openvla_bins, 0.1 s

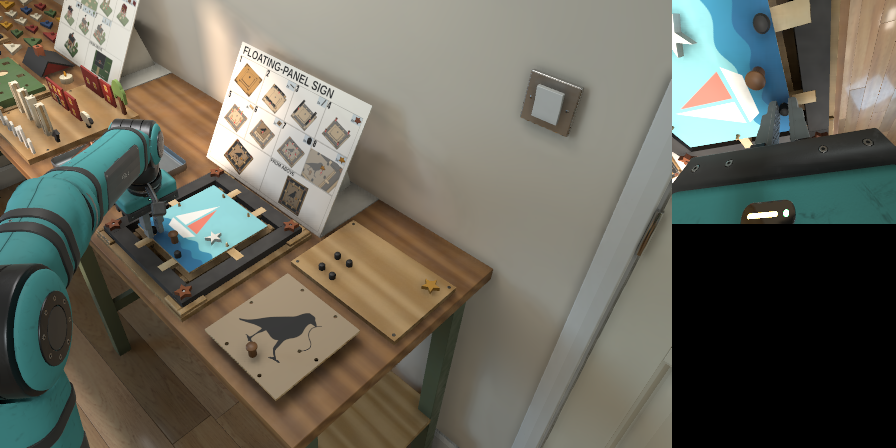R -376 10 1172, -9 69 72, -71 47 -53, 13. Base. Camera 1642, 0 -75 -67

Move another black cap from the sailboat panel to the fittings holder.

137 124 124 128 128 128 0 128 128 128
